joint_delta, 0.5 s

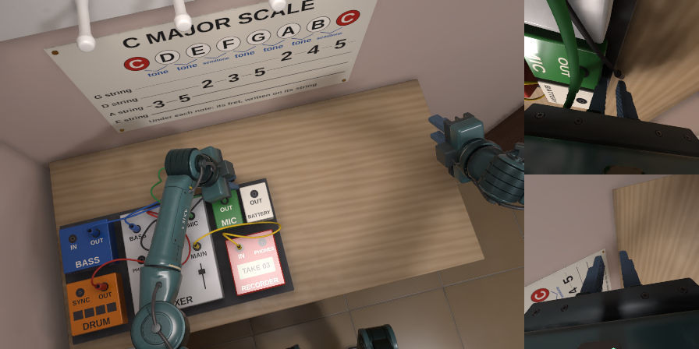R joints 107 54 -97 107 -115 67 -38, 585 -239 231, 70 1 -71, -70 -12 -70, 26. L joints 85 24 -95 44 -68 76 -73, 625 177 39, 0 -37 -93, 100 2 -1, 16. Torso joints 386. Base. Camera 347 155 1039, 27 -5 -96, -23 -97 -1

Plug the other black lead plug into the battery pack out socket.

R500500500500499500500500 L534533460553501457615500
